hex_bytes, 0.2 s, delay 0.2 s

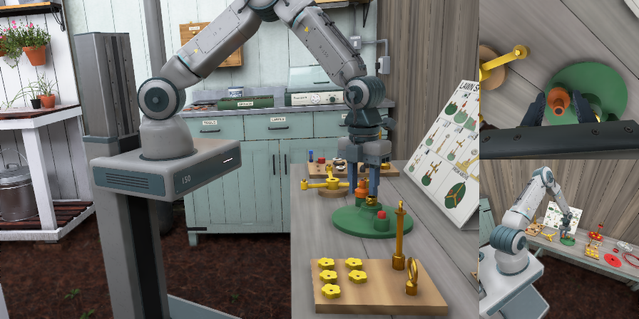R 265 314 858, 0 100 -1, 62 0 -79, 43. Base. Camera 365, -2 25 97, 100 7 0

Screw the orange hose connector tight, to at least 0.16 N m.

7FF8058028028032979C2800800800
